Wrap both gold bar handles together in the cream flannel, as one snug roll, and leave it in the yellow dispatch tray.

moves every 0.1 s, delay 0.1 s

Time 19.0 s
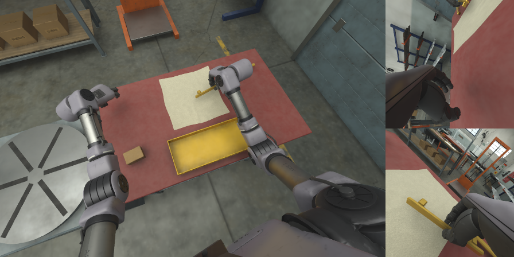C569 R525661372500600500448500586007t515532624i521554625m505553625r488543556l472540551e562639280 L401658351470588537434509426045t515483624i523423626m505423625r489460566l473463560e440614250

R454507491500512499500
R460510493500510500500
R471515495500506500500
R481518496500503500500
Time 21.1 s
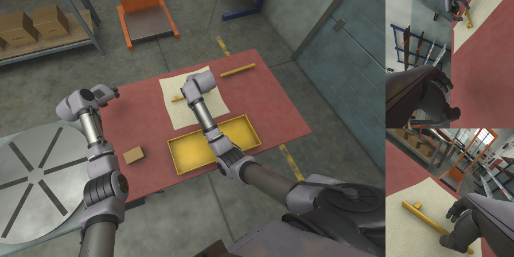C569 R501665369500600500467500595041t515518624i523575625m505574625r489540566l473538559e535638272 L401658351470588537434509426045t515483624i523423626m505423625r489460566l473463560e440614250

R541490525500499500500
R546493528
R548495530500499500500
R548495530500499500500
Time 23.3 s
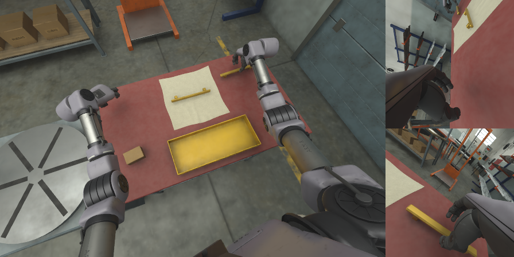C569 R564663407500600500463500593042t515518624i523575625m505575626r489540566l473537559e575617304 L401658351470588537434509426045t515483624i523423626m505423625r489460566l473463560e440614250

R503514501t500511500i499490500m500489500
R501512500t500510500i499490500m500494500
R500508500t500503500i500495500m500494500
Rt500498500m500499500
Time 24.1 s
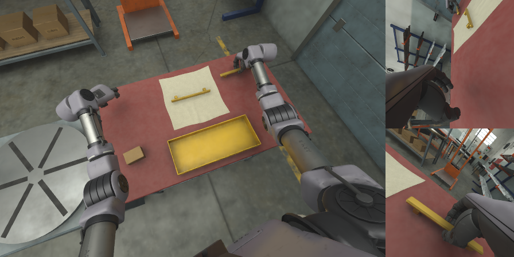C569 R565669407500600500463500593016t515530624i522561625m505561625r489540564l473537558e574616305 L401658351470588537434509426045t515483624i523423626m505423625r489460566l473463560e440614250

Rm500495498r500500497
R500495500l500500498
R500490500r500500497l500500498
R501483501r500500497l500500498
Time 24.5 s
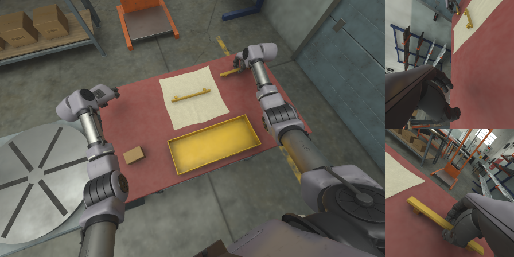C569 R565668407500600500463500593015t515531624i522561625m505561625r489540561l473537556e574617305 L401658351470588537434509426045t515483624i523423626m505423625r489460566l473463560e440614250

R501478501
R500479501r500501497l500501498
R500486500
R500493500
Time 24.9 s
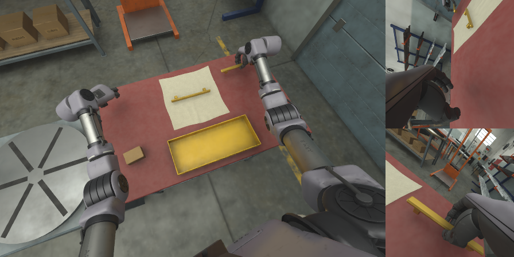C569 R565660407500600500463500593015t515531624i522561625m505561625r488541557l473538553e576616305 L401658351470588537434509426045t515483624i523423626m505423625r489460566l473463560e440614250

Rr500501499l500501498
hold
hold
R493499497
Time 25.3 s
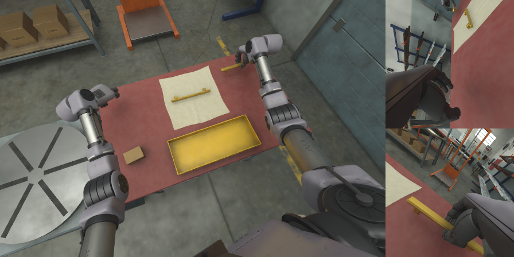C569 R565659407500600500463500593015t515531624i522561625m505561625r488542556l473539551e576616305 L401658351470588537434509426045t515483624i523423626m505423625r489460566l473463560e440614250

R484498493r500501500l500501500
R471497486
R462496482500501500500
R456497479
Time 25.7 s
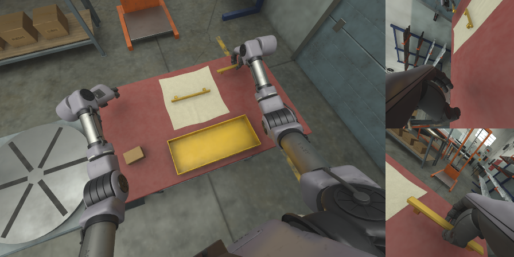C569 R557658403500600500463500593015t515531624i522561625m505561625r488543556l472540551e574619302 L401658351470588537434509426045t515483624i523423626m505423625r489460566l473463560e440614250

R453497479500502500500
R452497479
R452498478499501500500
R452499478499501500500
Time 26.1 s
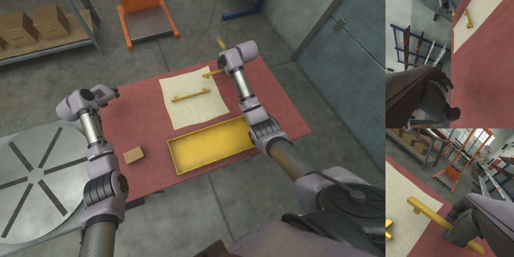C569 R537657394501600500465500594015t515531624i522561625m505561625r488543556l472540551e564627296 L401658351470588537434509426045t515483624i523423626m505423625r489460566l473463560e440614250

R452500478500501501500
R451501478500501501500
R453502478500501500500
R453503479500501500500
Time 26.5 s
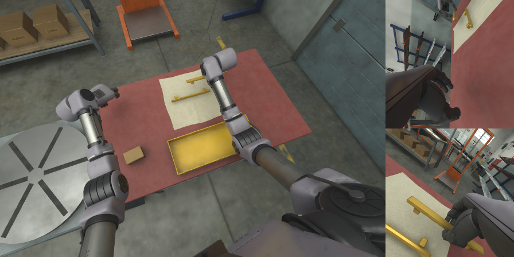C569 R516657385500600500467500594015t515531624i522561625m505561625r488543556l472540551e550631289 L401658351470588537434509426045t515483624i523423626m505423625r489460566l473463560e440614250

R456506480500501500500
R464509483499501500500
R471511487
R483509492
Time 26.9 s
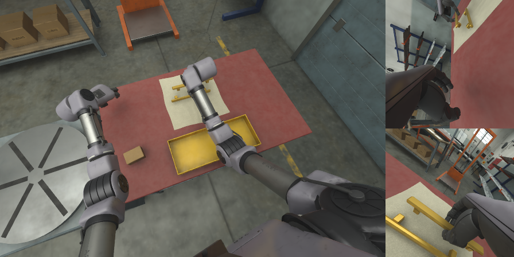C569 R501660378500600500469500595015t515531624i522561625m505561625r488543556l472540551e535632282 L401658351470588537434509426045t515483624i523423626m505423625r489460566l473463560e440614250

R491507496
R496504498
R499501500
hold
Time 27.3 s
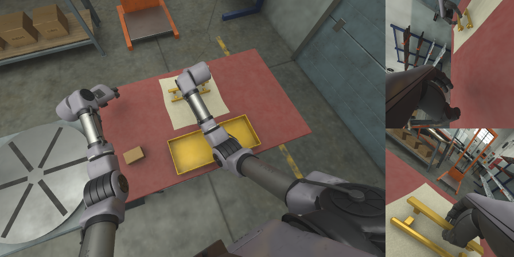C569 R495663375500600499469501595015t515531624i522561625m505561625r488543556l472540551e531632279 L401658351470588537434509426045t515483624i523423626m505423625r489460566l473463560e440614250

hold
R500503500
R500506500
R500509499
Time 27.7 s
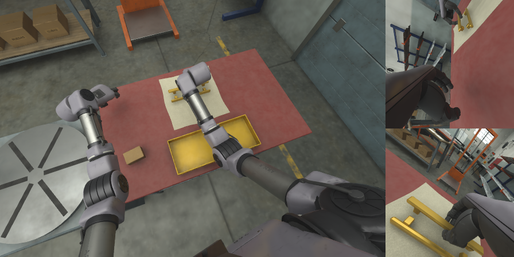C569 R495664375500600499469501595015t515531624i522561625m505561625r488543556l472540551e532632279 L401658351470588537434509426045t515483624i523423626m505423625r489460566l473463560e440614250

R500510499
R500510499
R501508499
R501504498
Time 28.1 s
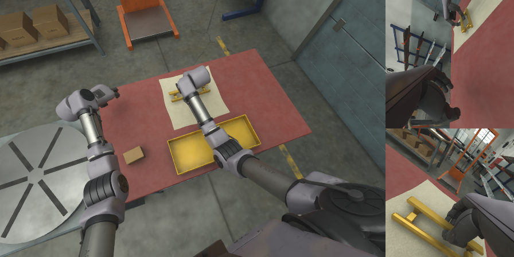C569 R495668375500600499469501595015t515531624i522561625m505561625r488543556l472540551e532633278 L401658351470588537434509426045t515483624i523423626m505423625r489460566l473463560e440614250

R501502498
hold
hold
R500499501t500507498i500497499m500497499
R499496501t500502500i500499500m500499500
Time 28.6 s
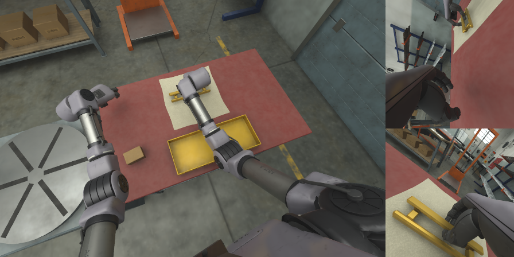C569 R496669374500600499469500595015t515531624i522561625m505561625r488543556l472540551e532634277 L401658351470588537434509426045t515483624i523423626m505423625r489460566l473463560e440614250

R499492502t500499500i500501500m500501500
R499489502501499500500
R499483502t500499500i500501500
R497479501501497499500i500501500m500501500
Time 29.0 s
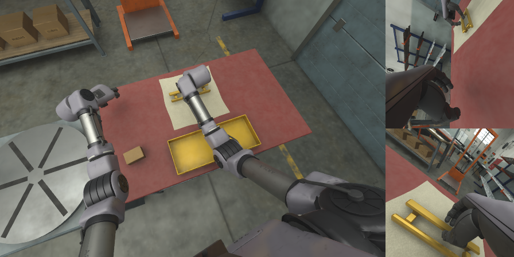C569 R495665375500600500468500595017t515530624i522562625m505562625r488543556l472540551e532633278 L401658351470588537434509426045t515483624i523423626m505423625r489460566l473463560e440614250

R492481502503492499500t500496500i500505500m500506500r500498504l500499503
R487487502505487498500t500492500i501509500m500510500r500499505l500499504
R483494502506482497500t500489500i501512500m500512500r500499505l500499504
R481498502507479497500t500490500i501510500m500510500r500499505l500499505
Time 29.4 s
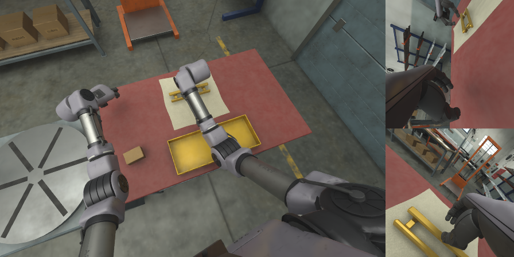C569 R491658376502600506455496589029t515524624i522568625m505569625r488542560l473539554e530632279 L401658351470588537434509426045t515483624i523423626m505423625r489460566l473463560e440614250

R480500503508478497500t500494500r500499505
R480500503509478497500r500499504l500499503
R480500502509477497500
R480500502508477497500
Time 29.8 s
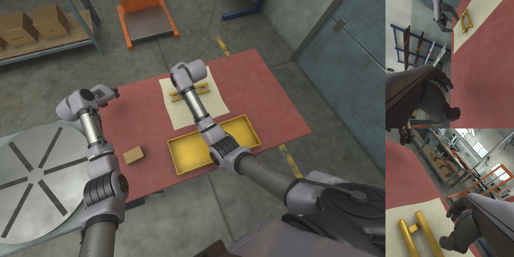C569 R483658378503598519429489569045t515517624i523576625m505577625r489540565l473538559e528630280 L401658351470588537434509426045t515483624i523423626m505423625r489460566l473463560e440614250

R480500502508477498500l500500501
R480499502508477498500
R481500502509478497500
R480500503509477497500
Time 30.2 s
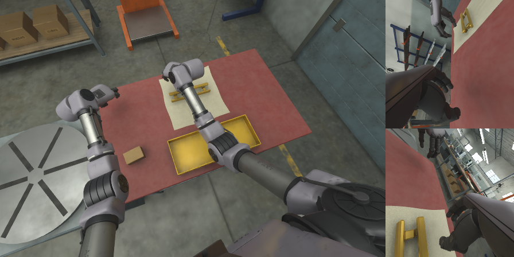C569 R474658379499595530409486540045t515517624i523576625m505577625r489540566l473538560e527628283 L401658351470588537434509426045t515483624i523423626m505423625r489460566l473463560e440614250

R480500503508477497500
R481499503508477497500
R482500503508478497500
R484500502507480497500
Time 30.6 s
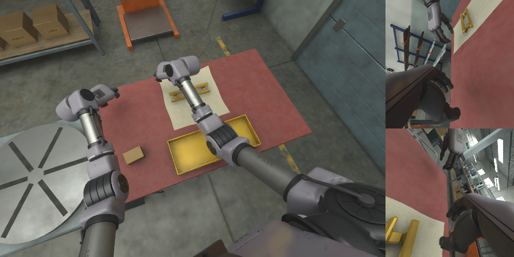C569 R466658381492591541401488507045t515517624i523576625m505577625r489540566l473538560e525623288 L401658351470588537434509426045t515483624i523423626m505423625r489460566l473463560e440614249

R487500502506484498500
R491499501504490499500
R496500500
hold
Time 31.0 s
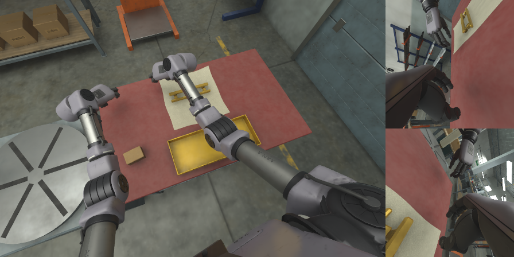C569 R461658382486588545401491486045t515517624i523576625m505577625r489540566l473538560e523617293 L401658351470588537434509426045t515483624i523423626m505423625r489460566l473463560e440614250

hold
hold
B501496497
B503484489
B505469478
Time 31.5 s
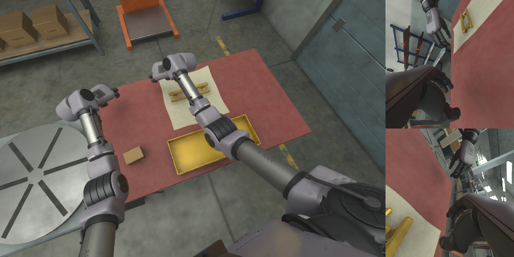C569 R460658381486588545401491486045t515517624i523576625m505577625r489540566l473538560e523617293 L400658351470588537434509426045t515483624i523423626m505423625r489460566l473463560e439614249

B507455468
B509447462
R501500501500499500500 B509443460
B508448463
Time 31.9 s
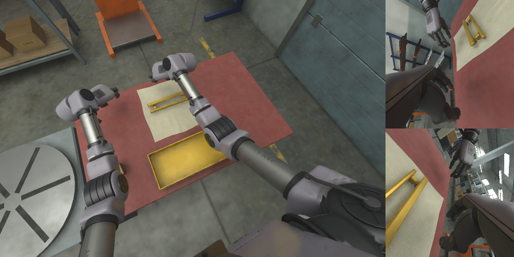C569 R461658382486588545401491486045t515517624i523576625m505577625r489540566l473538560e520617291 L401658351470588537434509426045t515483624i523423626m505423625r489460566l473463560e437614246

B507458470
B505473480
B502488491
hold
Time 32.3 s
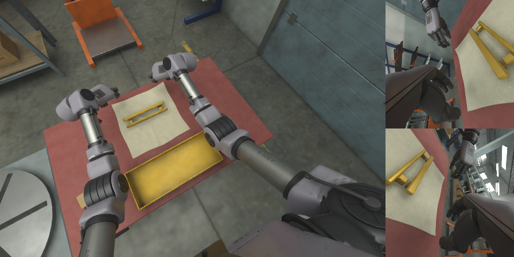C568 R461658382485588545401491485045t515517624i523576625m505577625r489540566l473538560e522616292 L401658352470588537434509426045t515483624i523423626m505423625r489460566l473463560e439614249

hold
hold
hold
hold
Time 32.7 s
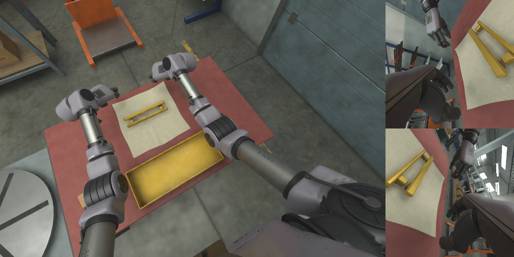C569 R460658382485588545401491485045t515517624i523576625m505577625r489540566l473538560e523616293 L401658351470588537434509426045t515483624i523423626m505423625r489460566l473463560e440614250

hold
hold
hold
R498505499 L502505501
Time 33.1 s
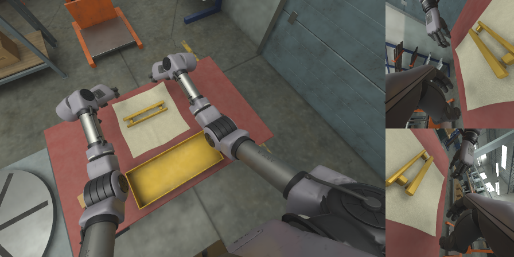C569 R461658382485588545401491485045t515517624i523576625m505577625r489540566l473538560e523616293 L401658351470588537434509426045t515483624i523423626m505423625r489460566l473463560e440614250

R494510497 L505510501
R491516495 L508516501
R489520495 L509520502
R489521496 L509521503
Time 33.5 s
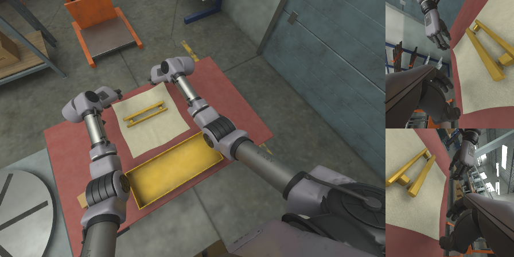C569 R458663380485588545401491485045t515517624i523576625m505577625r489540566l473538560e522616292 L403663352470588537434509426045t515483624i523423626m505423625r489460566l473463560e441615250

R490519496 L508519503
R494515498 L506516501
R498513498 L503512500
R500509500 L501508500
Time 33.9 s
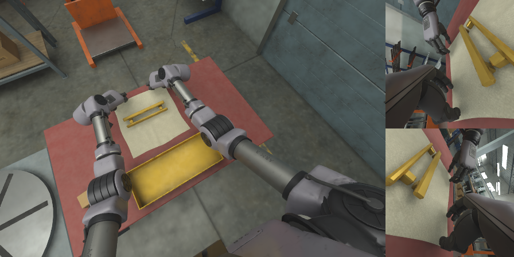C569 R454670379485588545401491485045t515517624i523576625m505577625r489540566l473538560e520614293 L406670352470588537434509426045t515483624i523423626m505423625r489460566l473463560e442614250

R500506500 L499505500
Rt501500501i500501501 L500505499
hold
Lt501501501
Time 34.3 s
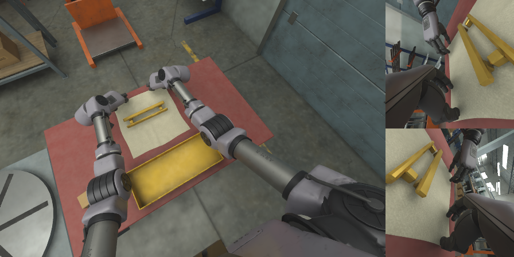C569 R454671379486588546401492486045t513517624i523577625m505577625r489540566l473538560e520613293 L406671353470588537434509426044t514483624i523423626m505423625r489460566l473463560e442614251

Rt503500501
R501504499t502502500i500498499m500499500 Lt502499501i500503500m500502500
R500503499499500501500t502505500i499494500m500495500 L501504499501500499500t501495500i499506500m500505500
R499502499499500502500 L501503499501500498500
R499502498499499503500m500496500 L502502500501500498500i499506500m500505500
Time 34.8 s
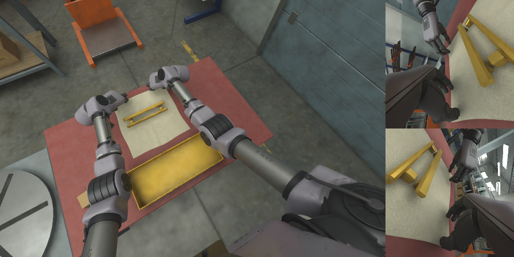C569 R454671379486588545401491486042t513517624i523574625m505574625r489540566l473538560e520613293 L406671353470588538434509425041t513482624i523427626m505426625r489460566l473463560e442614251

R499502498t502505500i499495500m500496500 L502502501501500498500t502495500i499506500m500505500
R499502498500500502500t502505500i499494500m500496500 L502502501502500498500t502495500i499506500m500505500
R498502498t502506500i499494500m500496500 L502502500t502495500i499506500m500505500
R497502498499500502500t502506500i499494500m500496500 Lt502495500i499506500m500505500
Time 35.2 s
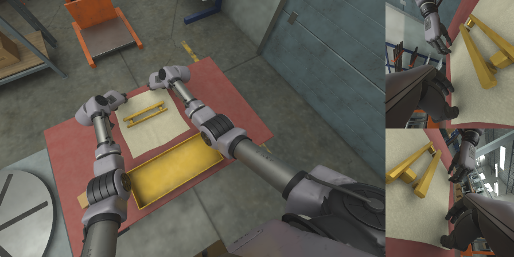C569 R453671379483587546402489485033t513520625i522567626m505569625r489540566l473538560e520613293 L406671354471587539434512425031t513479624i522434626m505432625r489460566l473463560e442614251

Rt502506500i499494500m500496501 L503503501501501498500t502494500i499506500m500505500
R498502499499500502500t502506500i499494500m500496501 Lt502494500i499507500m500505500
R498503498t502506500i499493500m500495500 L502503500t502494500i499507499m500505500
R499503498t502507500i499493500m500494500 L503503500t502493500i499507499m500505500
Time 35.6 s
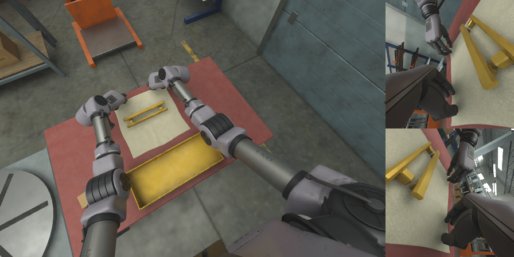C569 R452671379482587545402487486023t513525625i522560626m505564626r489540566l473538560e520613294 L407671354472587540434513426020t513475625i521442626m505438625r489460566l473463560e441613251

R499503498t502507499i499493499m500494499 L504502501t502493500i499506500m500505500
R498502498t502507500i499493500m500494500 L503502501t503493500m500505500
R498502497t502507500m500494500 L502502501t502493500m500505500
R498502498m500495500 L502502501t502494500i500501500m500505500
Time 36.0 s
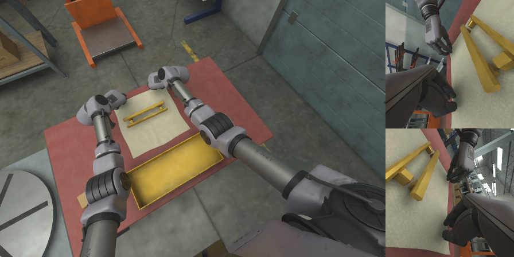C569 R451671379482587545402487486008t514532624i521552626m505557625r489540566l473538560e519612294 L407671355473587540434513426007t513469625i521449626m505444625r489460566l473463560e442613251

R498502498t501506500m500494500 Lt501493500i500504499m500505500
Rt501507500 L502502500t501493500m500505500
Rt501507500 Lt501493500m500505500
R502500497499500500500 L502500497500500499500t502494498i500500499m500502499
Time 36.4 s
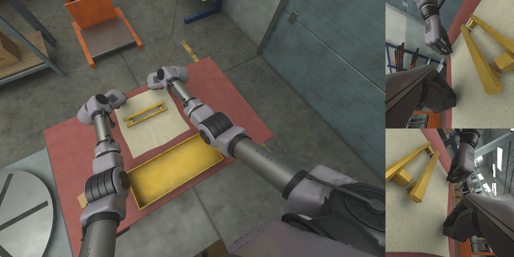C569 R451671379481587545402487486000t514538625i521550625m505551626r489540566l473538560e519611294 L408671355473587540434513426000t514463625i521452625m505450626r489460566l473463560e442612252

R503497496498499501500t501509497i500497499m500497498r500500499l500500499 L502497495500500498500t502492498r500500499l500500499
R505492495497499501500t502512495i500494497m500495497r500500497l500500498 L502492493499500496500t501495498i500499500m500499499
R507488495496499501500t502515494i499492497m500493496l500500497 L501488492499501495500t502487496i500503499m500504498r500500498l500500498
R507487494495499501500t503519492i499490496m500492496r500500497 L501487491498501495500t502487496m500504498r500500497l500500498
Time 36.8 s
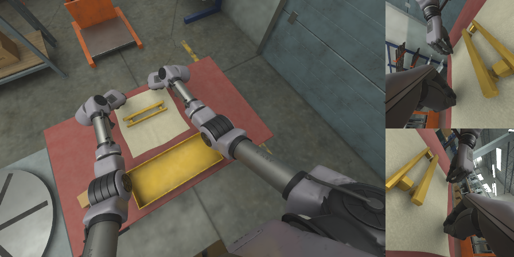C569 R452669377480589542402485485000t514542624i521550625m505549625r489540564l473538558e520614293 L409669353476589540434515426000t514461625i520452625m505450625r489460566l473463559e442615250

R507489493495499501500t503520491i499489495m500491495r500500497l500500498 L502488490498501496500t502485495i500504498m500505497r500500497l500500497
R505491494496499501500l500500498 L502491493499501496500t502489496i500503498m500503498r500500497
R503494496497500501500r500500497l500500498 L501494496t502491497i500503499m500502499r500499498l500499498
R501496498t502511496i499493497m500496498r500501497l500500498 L500497498t502494498i500500499m500501500r500500497l500500498
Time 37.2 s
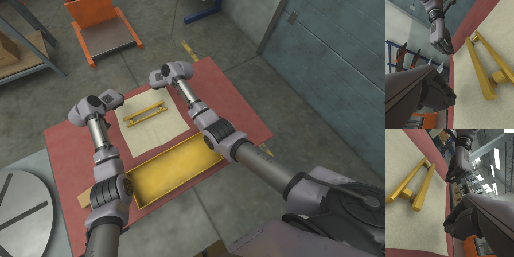C569 R455665374478591536403483485000t514543623i521551625m505548624r489540561l473538556e522617291 L410665350482591538434518427000t513460624i520452625m505452624r489460562l473463556e442618247

Rt501502499i500498499m500501500l500501498 L500499499t501497499i500498500m500499500r500499498l500499498
Rt501501499r500501498l500501498 Li500498500m500499500r500499500l500499500
Rt500501499i500498499 Lt501497499r500500502l500500502
Rr500500501l500501500 Lt501496499m500501500r500500503l500500503
Rr500500502l500500501
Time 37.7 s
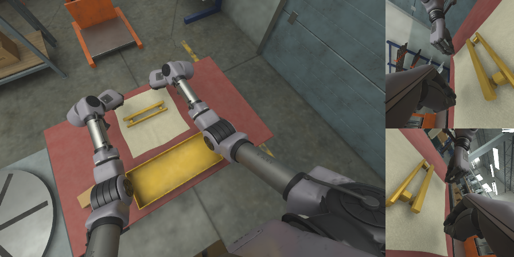C569 R455664374478591535403482485000t515541624i521551625m505549624r488542557l473539553e523618291 L410664349482591538434518427000t514461625i521451625m505450625r489459561l473462555e442619247

Ll500500501
R499500500r500500502 Li500498500
Rl500500501 Lt501496499
Rm500499500
Lr500500501l500500501
Lt501497499
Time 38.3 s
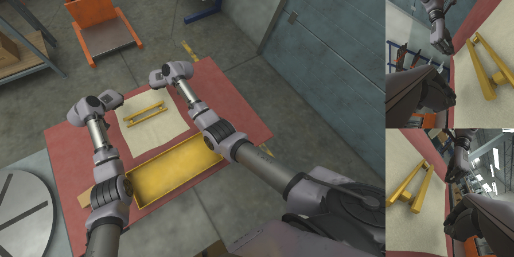C569 R454664374478591535403482485000t514541624i521551625m505549625r488542560l473539555e523618291 L410664349482591538434518427000t514461625i521451625m505451625r489459563l473462558e442619247

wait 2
Lt501496498
Li500498500
Lt501495498i500498500r500500499l500500499
Li500496501m500501499
R500501501t501500500i500501500m500502500l500500501 L499501501t501498499i500495501m500498500
R499502502501500500500t500489501i501511501m500512501r500499503l500499502 L498502502t501509501i501484502m500489501r500501501l500500501
R499502504502499499500t500478501i502520502m500523501r500499505l500499504 L497502503500500502500t500521501i502475502m500478502r500501503l500501502
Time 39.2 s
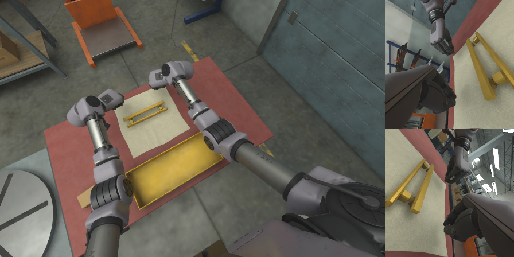C569 R454664374478591535403482485000t515541624i521552625m505549625r488542560l473539555e523618291 L410664350482591538434518427000t514461624i521451625m505451625r489459563l473462557e442618247

R498503506503499499500t500477500i502527501m500524500r500499505l500499504 L496503504500500503500t500523500i502475499m500475500l500501503
R499504507503500499500t500485500i502516499m500517500 L496504506501500504500i502483499m500483500
R499505507503500499500 L495503506501501504500t501507499m500491499l500500501
R498504507504500498500i500501499 L495504505501501504500i500497500
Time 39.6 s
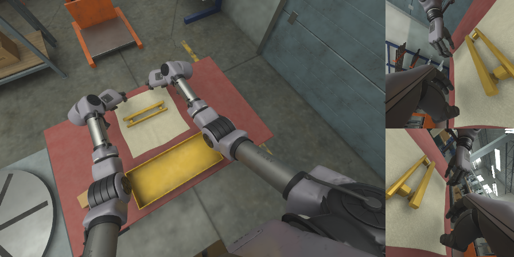C569 R454666376479590539403484484041t515519624i523576626m505574625r489540566l473538559e522616293 L408666351479590539434516427042t514482624i523425626m505426625r489460566l473463560e441616249

R498503508504500498500 L494504506501500504500
R498504507503499499500 L495504506501500503500t500499500i500501499
R498504507503499499500 L496504506500500503500
R498504506503500499500 L496504505500500503500
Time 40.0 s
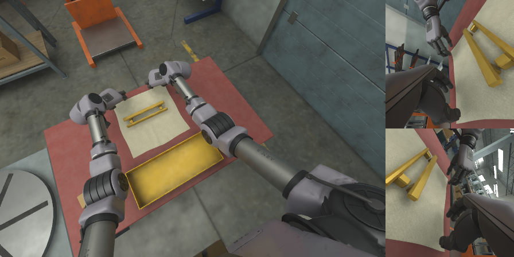C569 R453667379481588543402487483045t515517624i523577625m505577625r489540566l473538559e521612295 L406668354475588540432513428046t515484624i523423626m505423625r489460566l473463560e440612251

R498504504502500499500 L497504503500500503500
R500505502 L498504501
R500504501501500500500 L500505500
R500504500 L500505500
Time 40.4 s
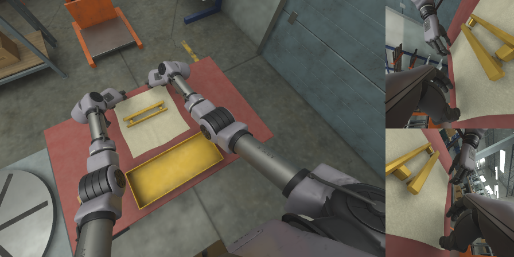C569 R453669381482587545402489482045t515517624i523577625m505577625r489540566l473538559e519608297 L404669355471587540432511428045t515483624i523424625m505423625r489460566l473463560e439609253

R500505499 L500504500
R500504500 L500504500
R500504501 L500503501
L500503500
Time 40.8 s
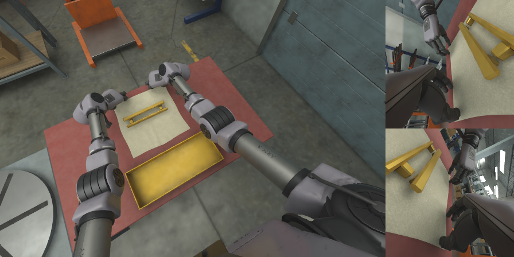C569 R453671382481587546402489482045t515517624i523577625m505577625r489540566l473538559e519607298 L404671355471587540432511428045t515483624i523424625m505423625r489460566l473463560e439608254

R501504499 L500504499
R501504499t501499500 Lt501500501
Rt502499500
hold
